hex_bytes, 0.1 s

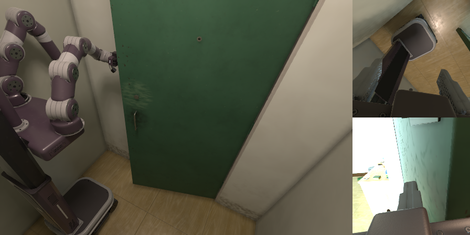R -232 514 1043, 94 4 -33, -32 -7 -94, 0. L -691 758 1029, -8 97 -21, 94 15 31, 94. Camera 1850, 6 66 75, 100 -9 0

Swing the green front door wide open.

8058508377C180E812FFF800800800800800800000
